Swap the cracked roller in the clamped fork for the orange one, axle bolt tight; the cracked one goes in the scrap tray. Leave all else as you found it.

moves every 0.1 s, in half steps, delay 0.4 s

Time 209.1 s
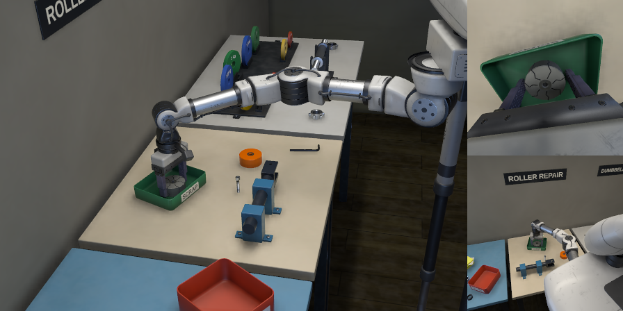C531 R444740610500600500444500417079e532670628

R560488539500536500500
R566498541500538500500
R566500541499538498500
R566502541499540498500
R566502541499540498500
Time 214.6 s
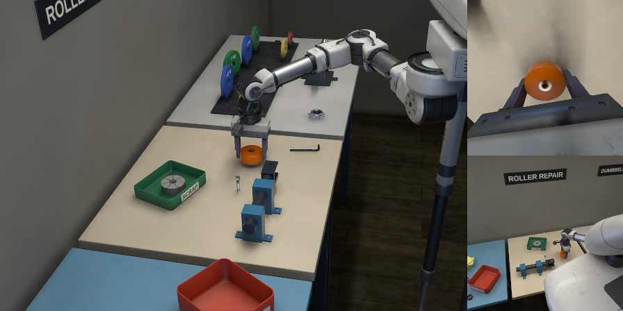C531 R502737644500600499403500524069e586663673

R548504429
R529510440496500500500
R510508458
R502506475
R498502490
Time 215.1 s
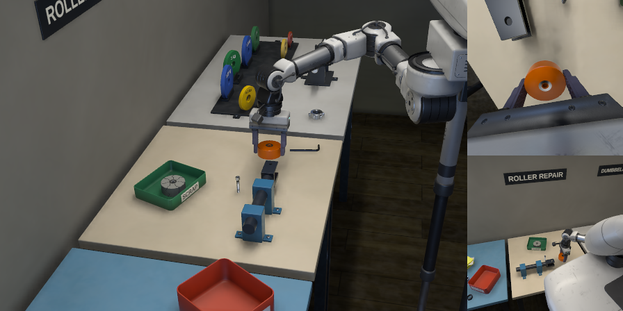C531 R516727630498600492403500524069e596658676

hold
hold
hold
hold
R499500492498500501500
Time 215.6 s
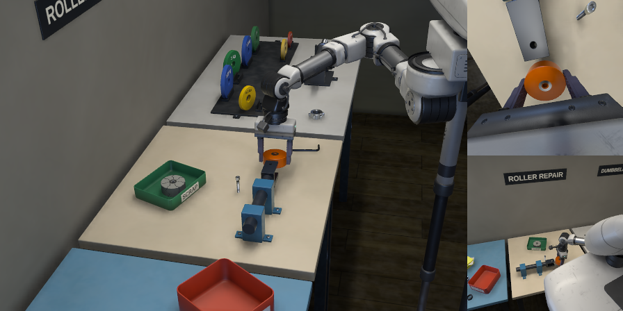C531 R518729622498600491403500524069e595659675

R496502486
R496502485
R497502488
R499502492
R500502496
R499502498
R499502498
